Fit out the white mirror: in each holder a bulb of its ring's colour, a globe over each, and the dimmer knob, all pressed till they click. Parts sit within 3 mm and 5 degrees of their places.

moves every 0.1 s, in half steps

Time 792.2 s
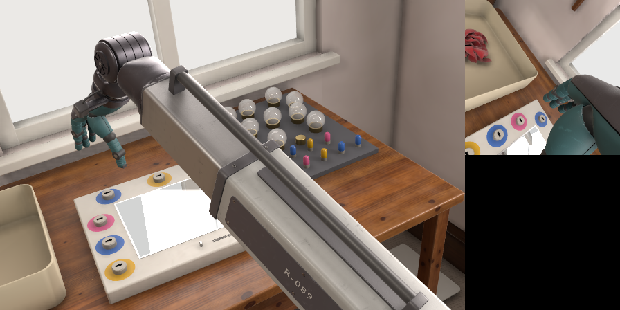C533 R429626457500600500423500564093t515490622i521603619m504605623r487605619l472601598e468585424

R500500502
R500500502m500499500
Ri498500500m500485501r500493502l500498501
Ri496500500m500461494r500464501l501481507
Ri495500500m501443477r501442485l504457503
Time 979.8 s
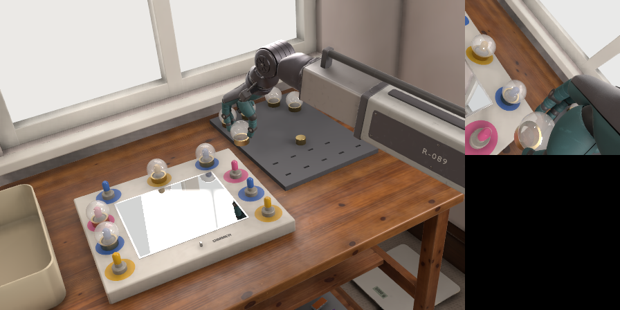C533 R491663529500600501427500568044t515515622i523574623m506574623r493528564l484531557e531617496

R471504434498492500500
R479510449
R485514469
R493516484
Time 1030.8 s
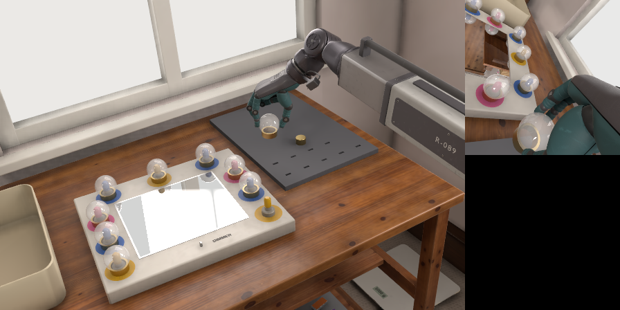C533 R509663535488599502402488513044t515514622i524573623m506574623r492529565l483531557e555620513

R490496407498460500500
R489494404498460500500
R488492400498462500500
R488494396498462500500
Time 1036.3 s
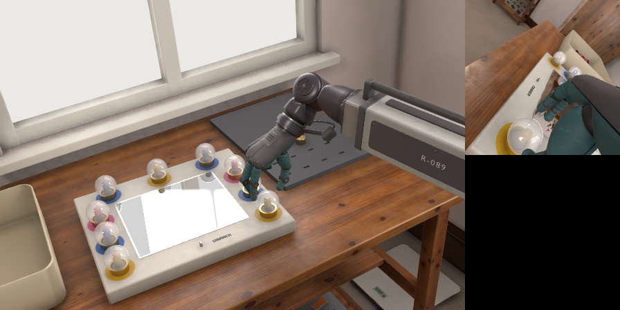C533 R504671482490599498410490457050t515513622i523581623m506576623r492531576l482532569e549628479

R516442548498516500500t500499500i501496500r499501503
R526452572498528498500t501511499i500495500m500495499
R528474580498536498500t502531493i499486499m499485496r500499496l501499498
R527492576498538498500t500500501i500499500m500501500r500499500l501500501
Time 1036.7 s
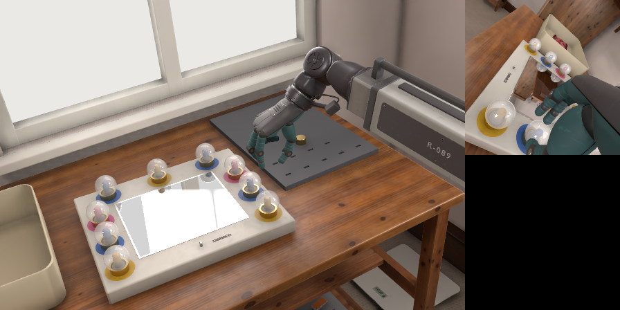C533 R509663496490600499403490477023t516531619i523570622m506567621r491531577l482532569e554619486

R524506569499538496500t499493501r500500501
R523512565499538496500t499490503i500504501m501507502l500501502
R521512561499538496500t500497500i500502500m500503500
R520512560500538498500t500499500m500501500
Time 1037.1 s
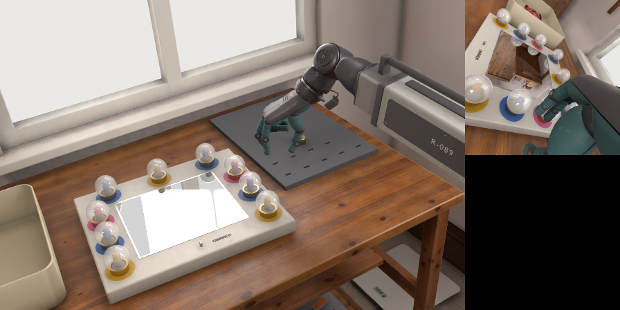C533 R514664509493600499400493504040t515520622i524575623m506575623r491531579l482532571e559620491

R518512558500538498500r500500499
R520512557501538496500
R520512557501538496500
R518512556501538496500
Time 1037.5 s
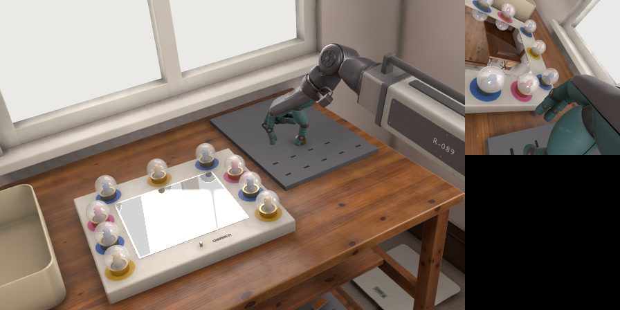C533 R519667521495600501405495532042t515519622i524576623m506576623r491532578l482532571e561621494

R518512558499538496500
R520510558498538498500
R521512561500538498500
R521514563501536496500
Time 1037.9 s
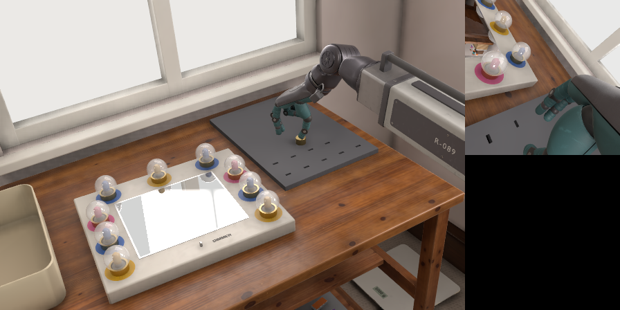C533 R523668532496600500416497554042t515519622i524576623m506576623r491532578l482532571e562622498

R522514569499536496500
R523516573499538496500
R527522576501536496500
R525526574501530496500
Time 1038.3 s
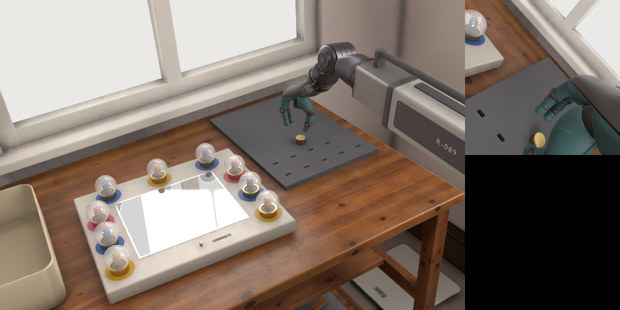C533 R529673549499600500435500576042t515519622i524576623m506576623r491532578l482532571e562624507

R521530563500520498500
R516534546500510498500
R509530526
R502522513502502500500
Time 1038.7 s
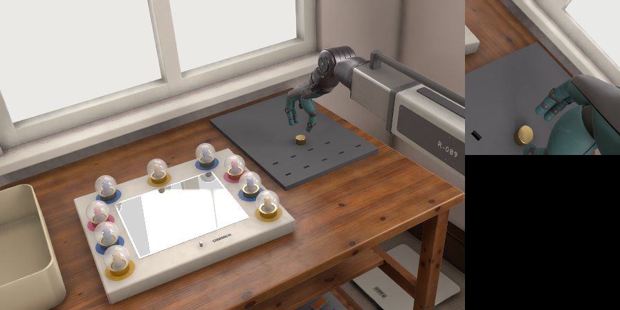C533 R532679558500600500440500580042t515519622i524576623m506576623r491532578l482532571e562629515

R499512504
hold
hold
R497510508
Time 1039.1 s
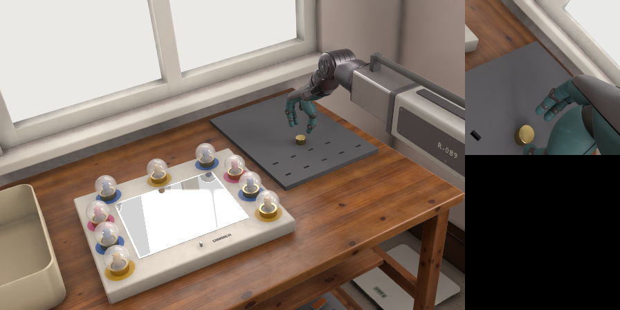C533 R532680558499600500441499581042t515519622i524576623m506576623r491532578l482532571e562631515

R494520511
R496530511
R497534506
R497530504500500498500
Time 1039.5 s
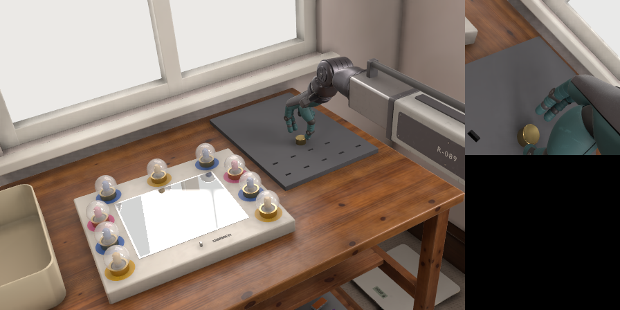C533 R531686560500600500441500581042t515519622i524576623m506576623r491532578l482532571e561635517

R500524502t500502500i500499500m500499500
R500516500t500505500i500496500m500496500
R500510500t500505500m500496500
Rt500504500i500497500m500496500
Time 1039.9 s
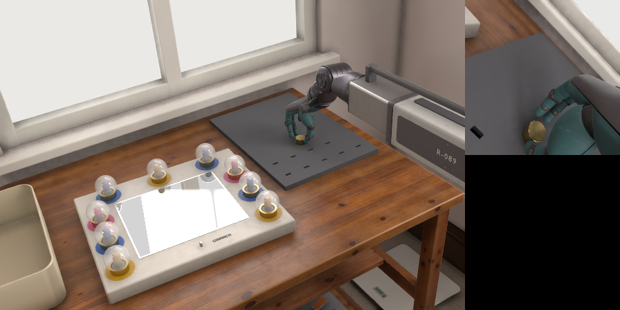C533 R531689560500600500441500581034t515524622i524572623m506572623r491532578l482532571e561638517

Rt500504500i500497500m500496500
Rt500504500i500497500m500496500
Rt500504500i500497500m500496500
Rt500504500i500497500m500496500
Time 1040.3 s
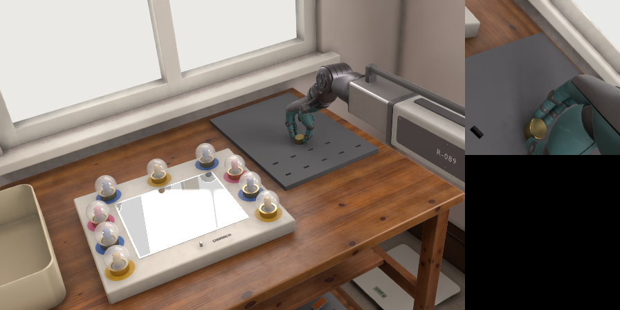C533 R531689560500600500441500581025t515528622i524569623m506567623r491532578l482532571e561638517

Rt500504500i500497500m500496500
Rt500499500i500497500m500498500
Rt500502499i500501500m500499500
Rt501509498i500498500m500497499r500499498l501500499
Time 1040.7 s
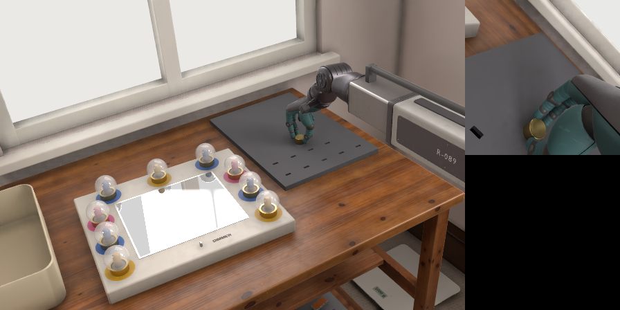C533 R531689560500600500441500581024t515528622i524568623m506566623r491532578l482532571e561638517

Rt501516495i499495499m500494498r500499496l502499496
Rt502519493i499492498m499491496
Rt501517494i499491498r500499496l502499496
Ri499490498m500490496r500499496l502499496
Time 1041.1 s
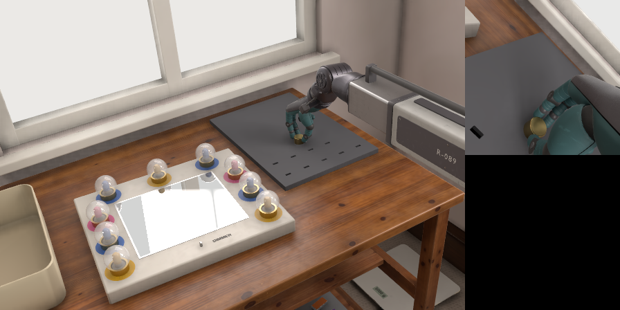C533 R531689560500600500441500581020t515531621i524568623m505565622r492530574l483531565e561638517

Rr500499496l501499496
R498498500m500491497r500499496l501499496
R498488500r500499496l501500496
R498476500r500499496
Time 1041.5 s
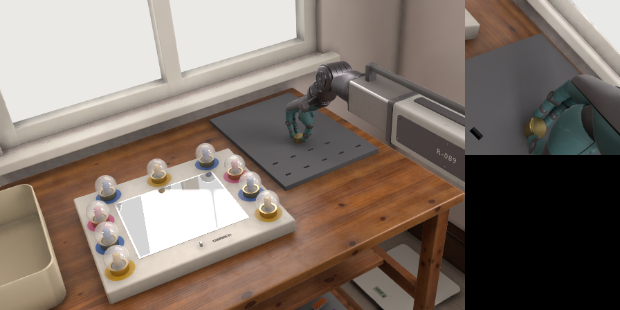C533 R531687560500600500441500581020t515531621i524567623m506565623r492529570l484530560e561638516

R495456493500498500500r500499496l500500498
R489440484500496500500r500499496l500500498
R476430463500494500500
R464430443498492500500r500500497l500501499
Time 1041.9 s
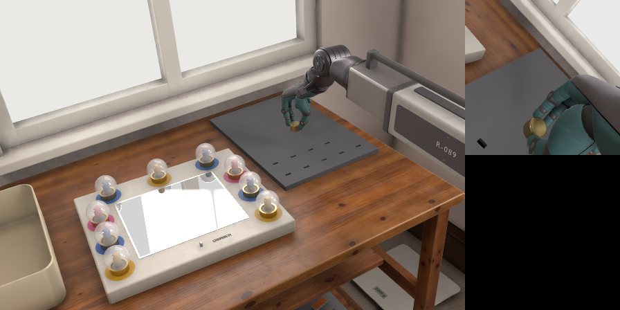C533 R527674554500600501438500579020t515531621i524567623m506565623r492528566l483530557e560628513

R453446424498490500500
R446466415500488500500
R443482410500488500500i498490498r500501497
R441492408498486500500
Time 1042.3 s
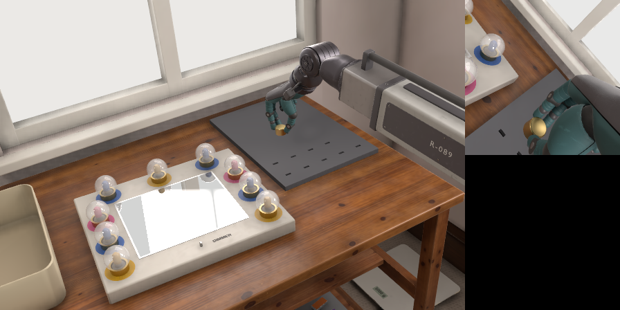C533 R516668535501600501432500573020t515531621i524567623m506565623r492529565l483531556e553621499

R440494408498486502500
R441494408500486502500
R441494408500486500500
R441494408498484500500
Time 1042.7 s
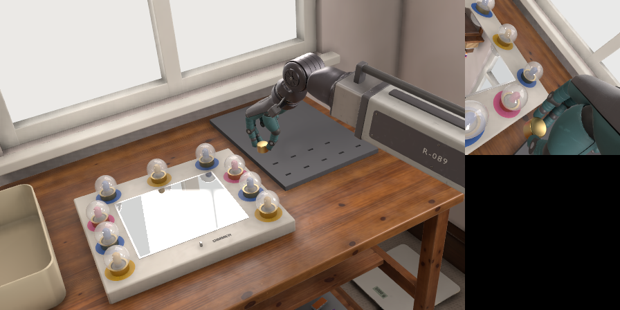C533 R503666515501600501425500566020t515531621i523567623m506565623r492529564l483531556e545620483

R441494408498484500500
R441494408498486502500
R441494408498486502500
R441494408500486500500
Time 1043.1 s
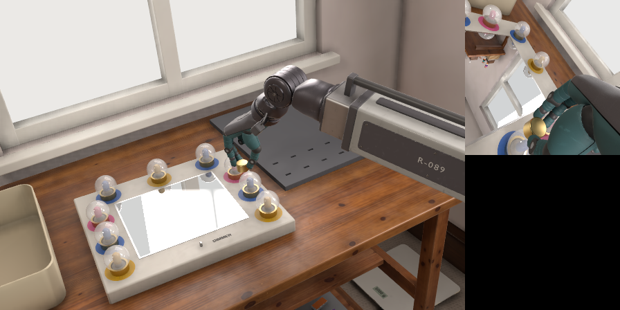C533 R491665495501600501418500557020t515531621i523567623m506565623r492529564l483531556e536619469

R441494408500486500500
R441494408498486502500
R441494408498488502500
R441498410498490500500
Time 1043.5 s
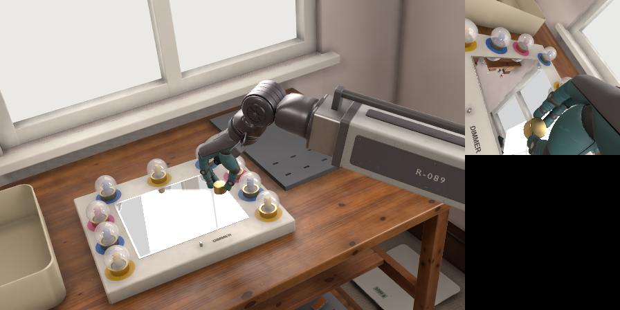C533 R480664477500600501414500550020t515531621i523567623m506565623r492529564l483531556e527618454

R446508417498492500500
R450518426498494502500
R463528445500496502500
R476536463
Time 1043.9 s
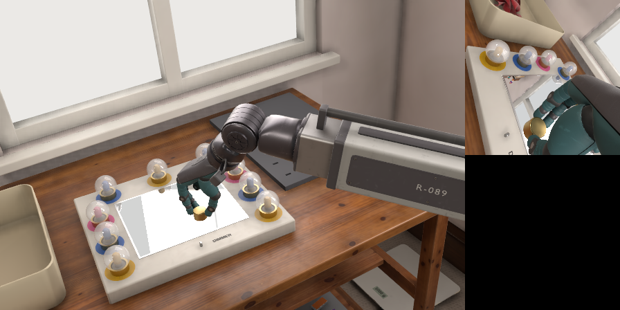C533 R469668460501600501411500546020t515531621i523567623m506565623r492529564l483531556e519620442

R489534482
R495526493
hold
R499504504
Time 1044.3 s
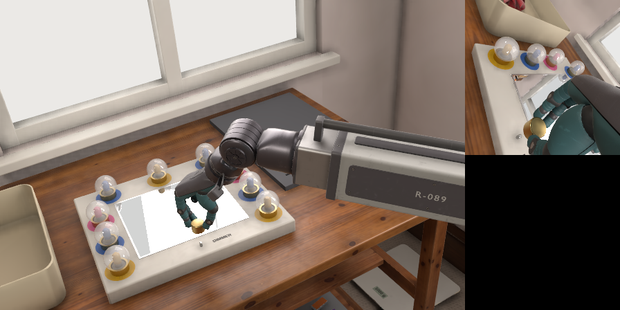C533 R468673458500600501411500546020t515531621i523567623m506565623r492529564l483531556e518625440

R501500504
hold
hold
hold
R500512502498500500500
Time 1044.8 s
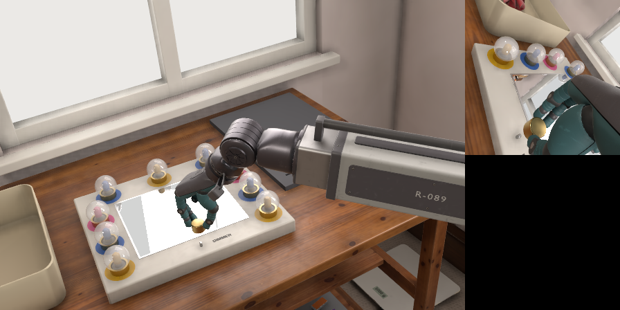C533 R468673458500600501411500546020t515531621i523567623m506565623r492529564l483531556e518625440

R500526500
R500532500498500502500
R500532502
R500526502
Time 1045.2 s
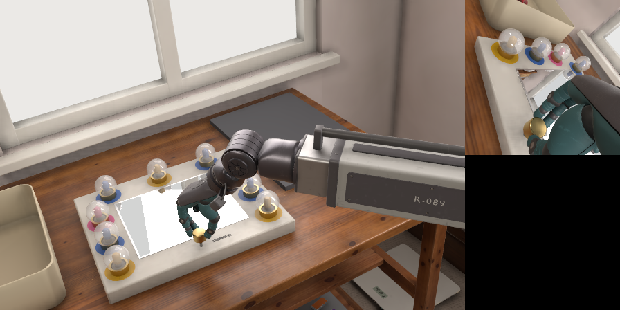C533 R468680458500600500411500546020t515531621i523567623m506565623r492529564l483531556e518630440

R500518502
R500512502
R502510502
hold
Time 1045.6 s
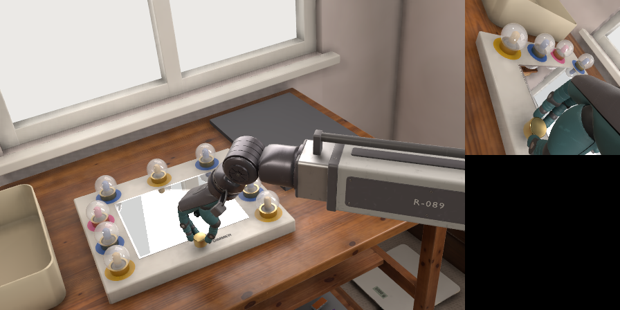C533 R468682458500600500411500546020t515531621i523568623m506565623r492529564l483531556e518633440

hold
Rt501515495
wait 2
R500504502
R500508502t500512496i499492498m500493497
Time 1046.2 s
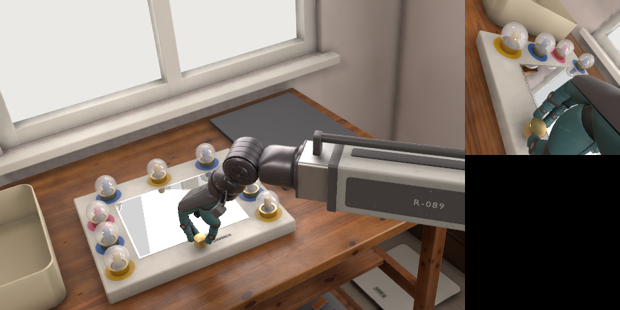C533 R468683458500600500411500546020t515531622i523567623m506565623r492529564l483531556e518633440

R500508502t500504499i500497499m500498499r500500499
Rt501500500i500501500m500501500r500500499l500500499
Rt501500500r499500500l499500500
R502496502t500500499i500501500m500501500r499500500l500500501
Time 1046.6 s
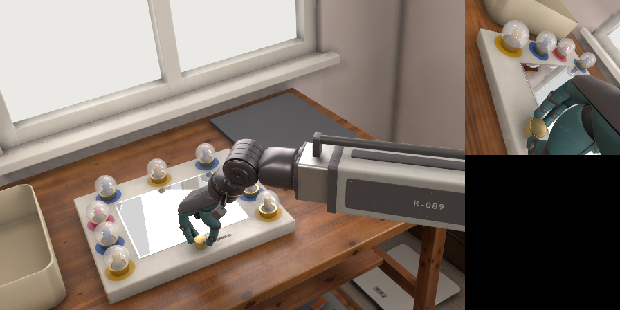C533 R468684458500600500411500546024t515529622i524569623m506567623r492529564l482531556e518634440

R502492502t500499500i500501500m500501500r500500501l500500501
R500486502t500497500i500503500m500503500r501500500l501500500
R493480505t500493500i500506500m500506500r500500503l500500502
R486478510t500491500i500507500m500508500r500501507l501499506
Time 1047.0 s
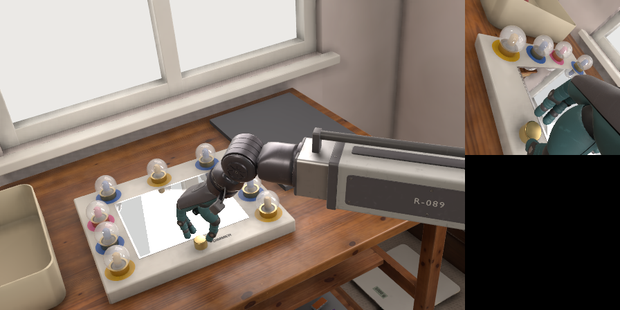C533 R467680459500600500411500546033t515524622i524574623m506571623r492529566l482531557e518632440

R477486516i500504500r499501506l500500510
R468496521i500501500l500500505
R472504517r500501503l500501503
R484510511r500501503l500501502
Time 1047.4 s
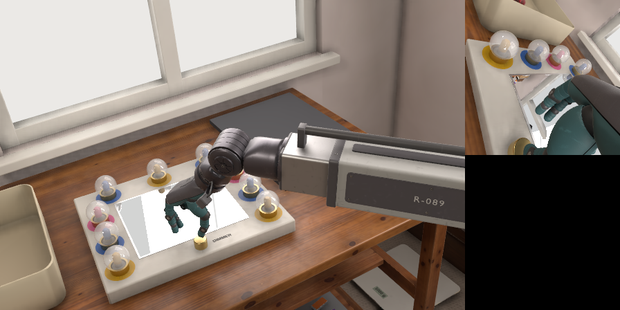C533 R462679462500600500411500546042t515519622i524576623m506576623r492530572l482531564e512630444

R497514506r500501503
R504516503r500501503l500501502
R506518501r500501503l500501505
R506522501l500501505
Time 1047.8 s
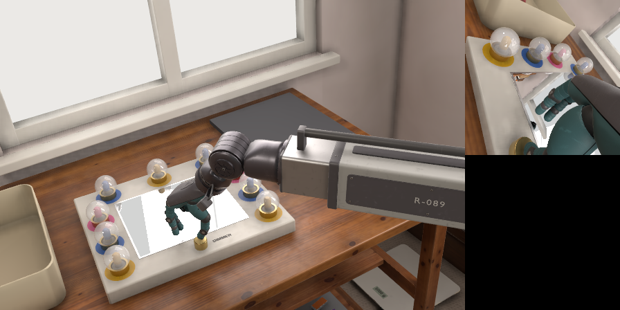C533 R462681462500600499411500546040t516521620i524576623m506576623r492532577l482532568e512632444

R506524501
Rt499496502
R502522502t499494503
Rt499492504
hold
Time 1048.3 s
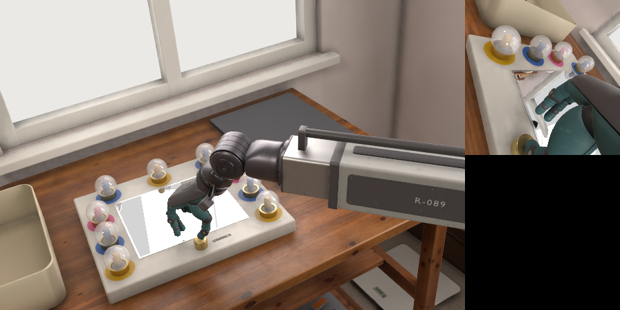C533 R463682462500600499411501546037t516524620i524576623m506576623r492532578l482532570e512632444

Rt498490504
R500522502t498489504
R498516502t498488504
R493508503t498485503i500502500m500503500
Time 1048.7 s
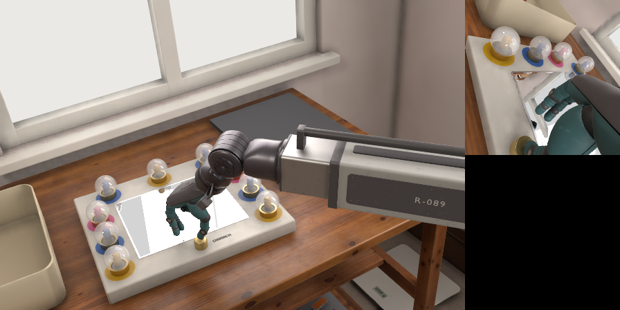C533 R462681462501600499411501546039t515522622i524576623m506576623r492532578l482532570e511632444

R493498505t498481502i500506500m500506500
R495486503t499477500i500509500m500509500
R502474502t499477498i500510500m500510500
R506464501t501492498i500510499m500511500
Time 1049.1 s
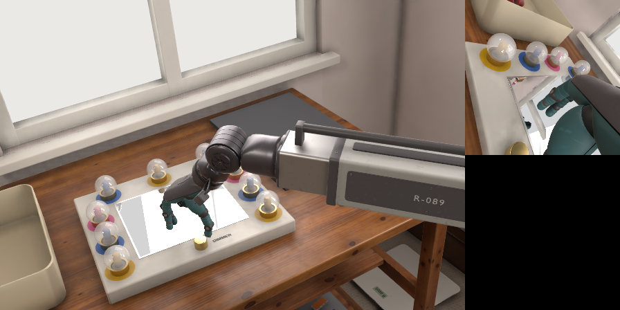C533 R461677462500600500411500546075t514497622i524587623m506587623r492532578l482532570e511629444

R511450498t501499499i500509499m500510500
R517436495t501503500
R528424493t500502500
R534420490i500501500
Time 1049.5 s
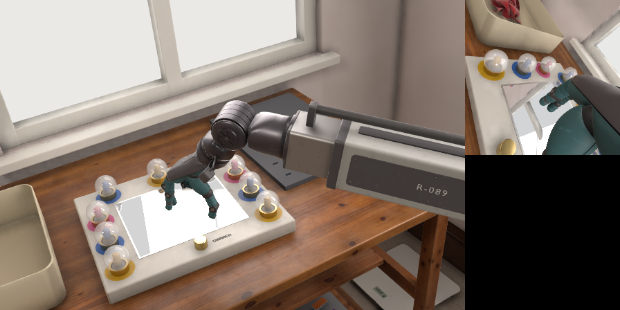C533 R466663460499600500411499546080t515499622i524594622m506595623r492532578l482532570e515619443

R534426490t500501500
R530440491
R523456494
R517470497
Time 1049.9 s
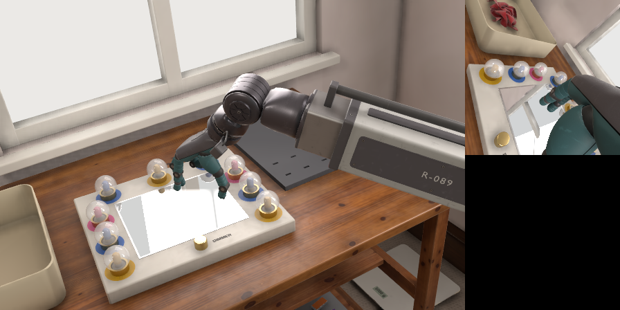C533 R472651458499600500411499546079t515500622i524594622m506595623r492532578l482532570e521608440

R511482498
R504490501
R502496502
R502498502
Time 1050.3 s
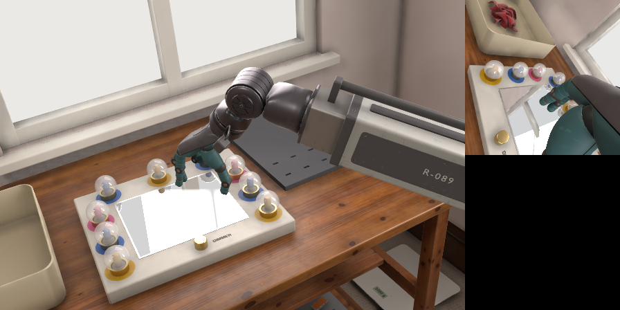C533 R473649458500600500411500546079t515500622i524594622m506595623r492532578l482532570e522606440

hold
hold
hold
hold
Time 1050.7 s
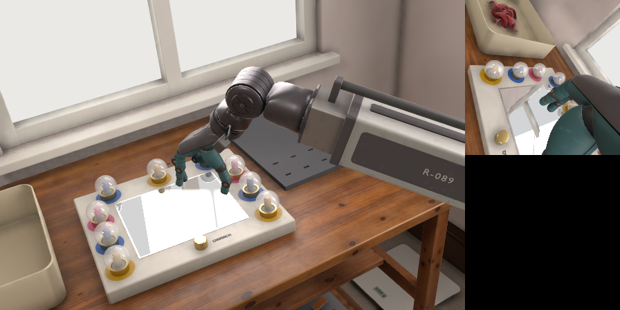C533 R473649458500600500411500546079t515500622i524594622m506595623r492532578l482532570e522606440

hold
hold
hold
hold
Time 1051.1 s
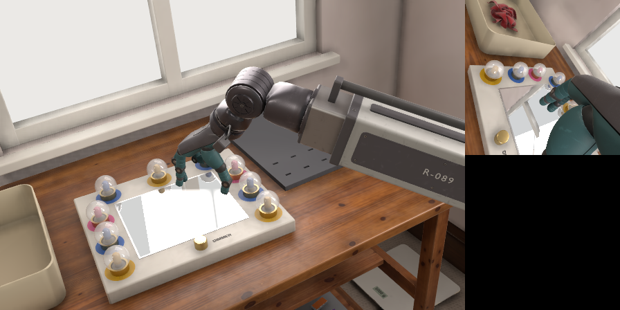C533 R473649458500600500411500546079t515500622i524594622m506595623r492532578l482532570e522606440

done
